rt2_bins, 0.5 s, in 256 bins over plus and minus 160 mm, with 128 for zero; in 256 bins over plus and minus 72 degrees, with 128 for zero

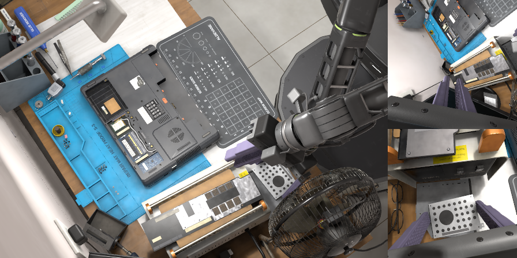R 545 121 34, 39 0 -92, 1 -100 0, 99. L 659 94 341, 55 -34 -76, -39 70 -60, 15. Camera 918 375 1568, -17 -29 -94, -81 58 -3

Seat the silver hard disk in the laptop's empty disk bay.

0 128 84 163 128 128 128 38 124 128 122 112 116 146 221
